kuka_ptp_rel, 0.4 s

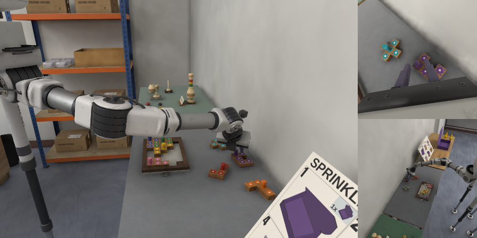R joints 44 83 -98 64 -63 48 -48, 944 -7 54, 36 54 -76, 83 -56 -1, 37. Torso joints 645. Base. Camera 593 -802 507, 15 92 -36, 99 -16 -1

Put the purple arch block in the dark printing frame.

PTP_REL {A1 -1.65, A2 -1.28, A3 -0.08, A4 -2.26, A5 -0.12, A6 -0.45, A7 -0.97}
GRIP(30.7)
